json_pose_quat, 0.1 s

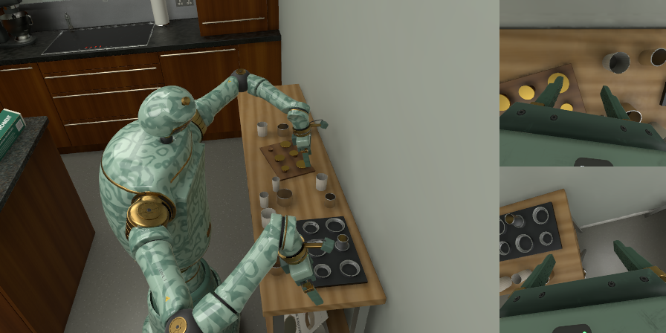R 502 -297 184, 38 7 -92, 18 -98 0, 110. L 502 340 96, 20 -2 -98, -6 -100 1, 71. Base. Camera 453 -898 1028, -12 78 -62, 99 10 -6
{"right": {"position": [0.502, -0.297, 0.184], "rotation": [0.017, -0.977, -0.090, -0.195], "gripper": 0.110}, "left": {"position": [0.502, 0.340, 0.096], "rotation": [0.007, 0.995, -0.028, 0.100], "gripper": 0.071}, "base": [0.000, 0.000, 0.000]}

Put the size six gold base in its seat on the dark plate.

{"right": {"rotation": [0.017, -0.977, -0.090, -0.194]}, "left": {"position": [0.491, 0.381, 0.077], "rotation": [0.004, 0.996, -0.011, 0.086]}}
